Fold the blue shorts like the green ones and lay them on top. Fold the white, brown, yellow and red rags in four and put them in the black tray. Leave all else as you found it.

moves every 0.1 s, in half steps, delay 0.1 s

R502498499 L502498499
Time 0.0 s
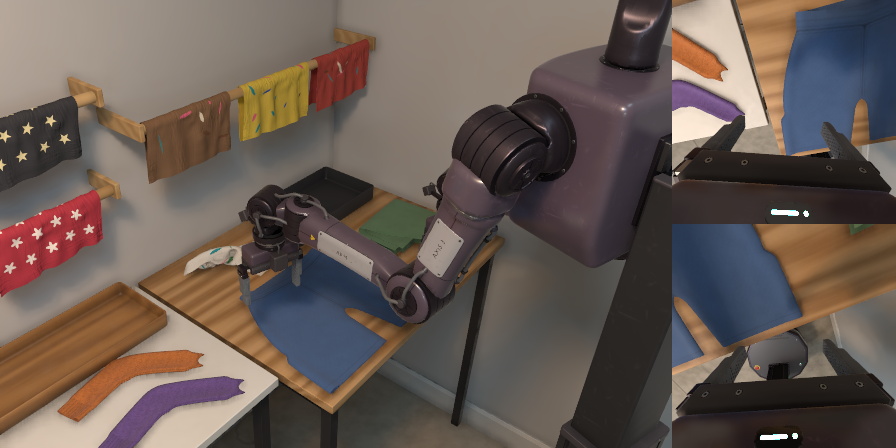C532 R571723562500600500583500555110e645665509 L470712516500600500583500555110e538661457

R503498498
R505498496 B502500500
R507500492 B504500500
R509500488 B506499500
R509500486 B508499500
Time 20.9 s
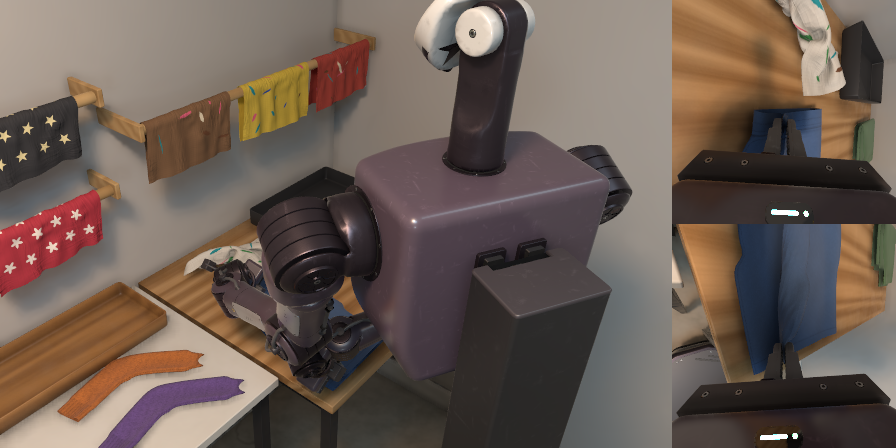C532 R506746495531576558553436555004e572676483 L456746561514571569553436555007e487677448

hold
L503500500
R504500498
hold
hold
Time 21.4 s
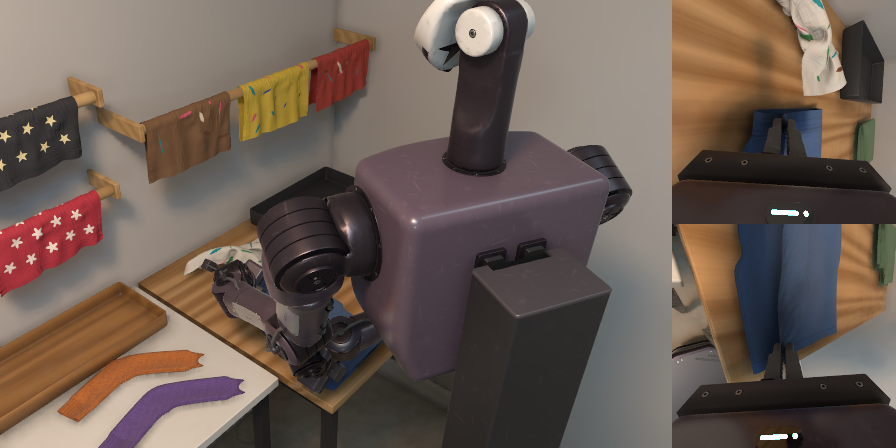C532 R506747495531576558553436556004e573676483 L456747561514571569553436555007e487677448

hold
R502496501499500502505 L504494498500500500505
R503494503497500503520 L506492500500500500517
R504494501495500506500 L506490502
R504494501493500508529 L504490501500500500526
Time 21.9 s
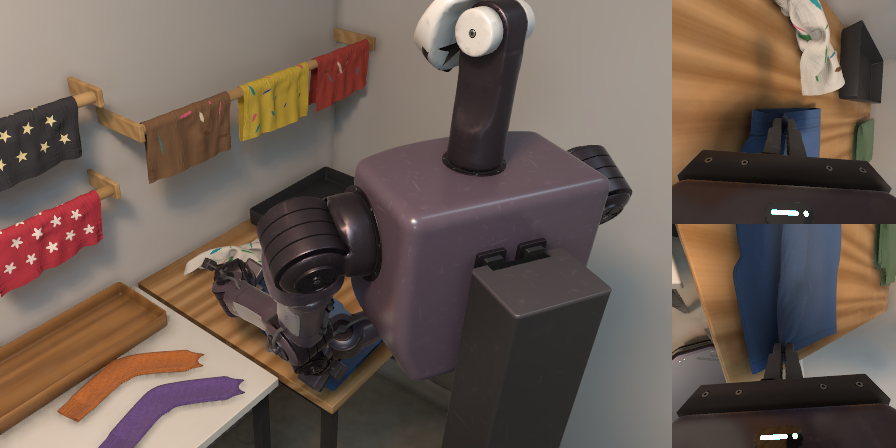C532 R507746495530577556554438557004e574676483 L457746561514571569553436555014e488677448

R501492498493500508500 L503490497
R498492496492502506526 L501492493500500500507
R497492495492502506500 L498490493
R498492493493500508500 L497490492
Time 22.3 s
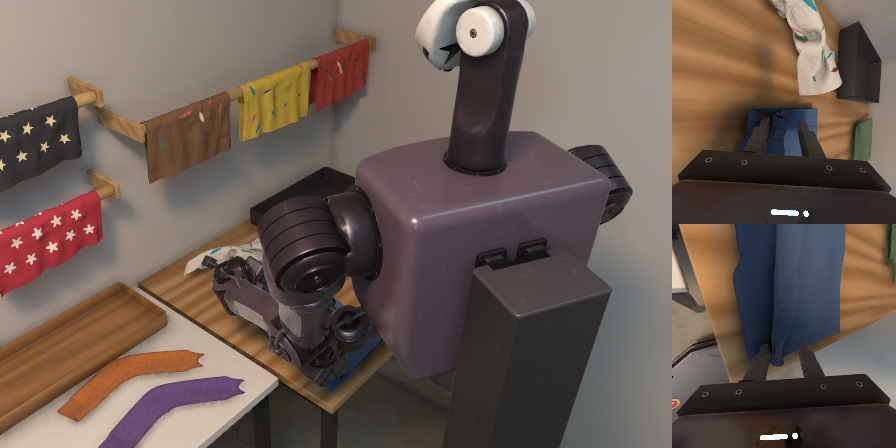C532 R506745495526582551558444560040e577677484 L457744561514571569553436555040e488677448

R498492493493500508500 L497490492499500502500
R498492493493500508500 L498488493497502503500e491502495
R498490493493500508500 L497488492496502505500
R498490493492500506504 L495488490496500505503
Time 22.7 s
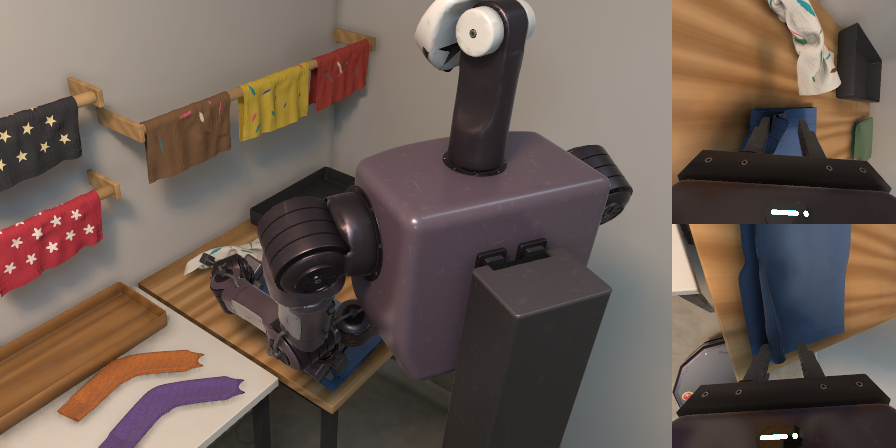C532 R505743493521586547561451562040e580678483 L456742560514572568554437556040e488678446

R497490492491500508500 L496488489495500503500
R495490490492500509505 L495486488496500502504
R495490490493500508500 L493486486497500503500
R495490490493500508500 L493486486496500505506
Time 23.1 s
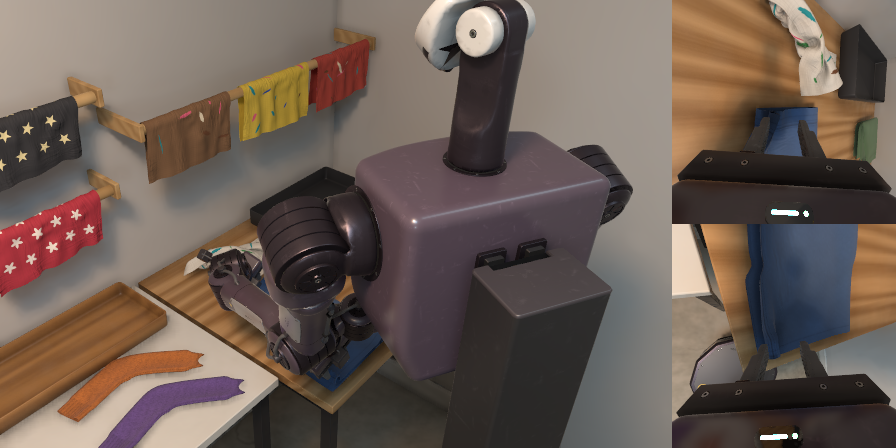C532 R504741492516590541564459565045e584679482 L454740557512575566555440558040e489679445

R496490489493500508500 L492486485496500505500
R496488489492500506500 L490486484497500503500
R493486489492500506500 L490486484497500503500
R495488488493500508503 L490484484496500505500
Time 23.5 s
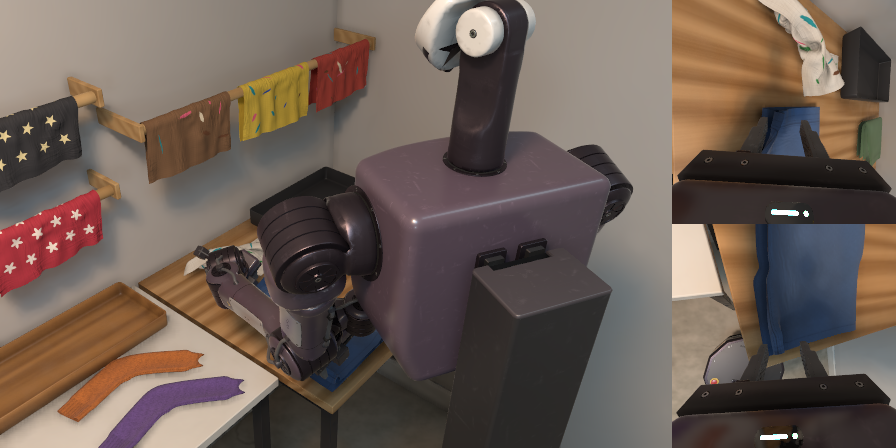C532 R502739490511593536566466567045e586680480 L452737554510577564557443559046e489679442

R496490489493500508500 L492486482
R495490490495500506500 L492488485497500503500
R497492492496500505500 L493490489
R498494493497500503500 L497492492499500502500
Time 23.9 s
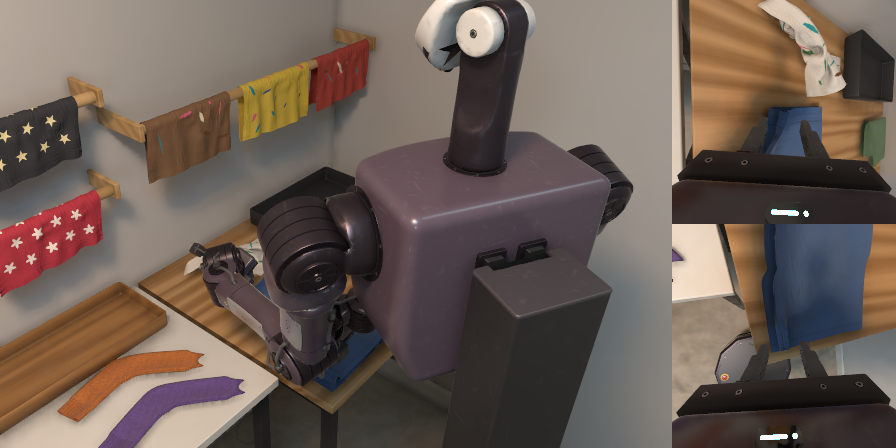C532 R501736487506595532567472569045e587681477 L449734551508578562559446561046e490680441

hold
R501498498
L501498498
hold
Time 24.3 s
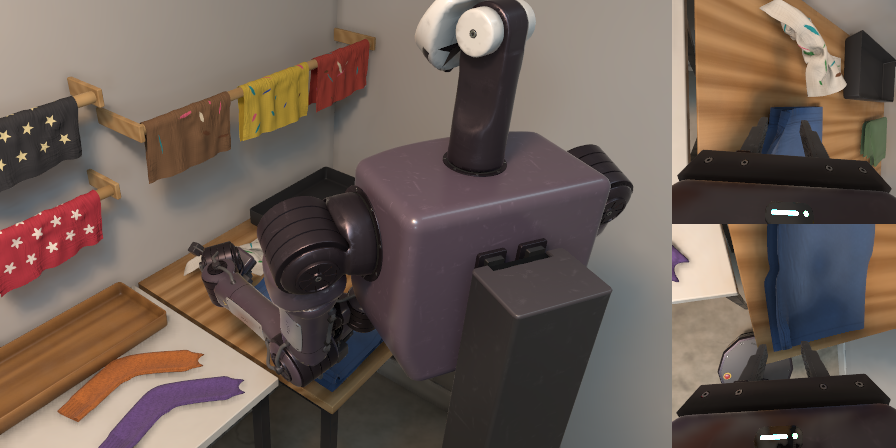C532 R501736487506595531567474569048e588681477 L449734550508579561559447561046e490680440

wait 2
B501498503
B502494512
B504487525
B507481537
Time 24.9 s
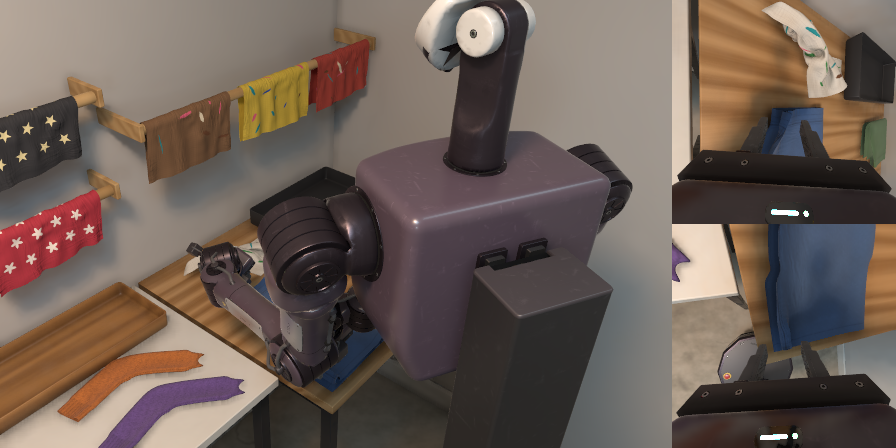C532 R500736487505595531566473570048e588681478 L447734549507579562558447562046e490680440

B510475548
B512470557
B514466565
B515464570
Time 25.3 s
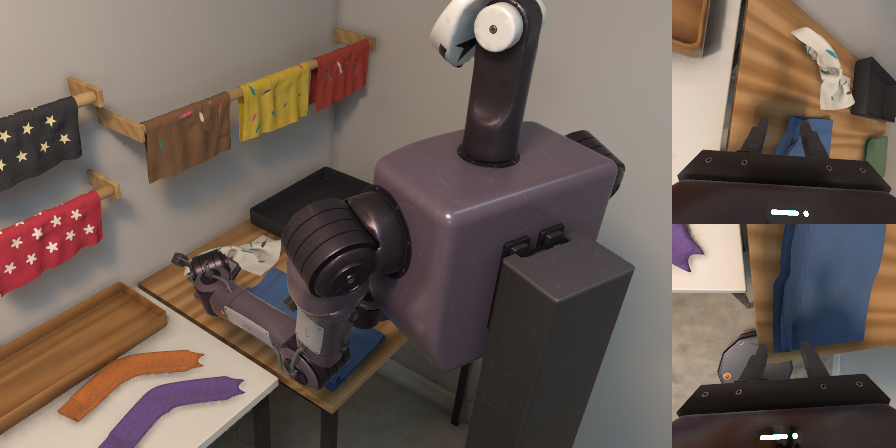C532 R499736487501595531556473579048e587681491 L438734542498579562549447569046e496680439

B516463573
B516463574
B515464572
B514466568
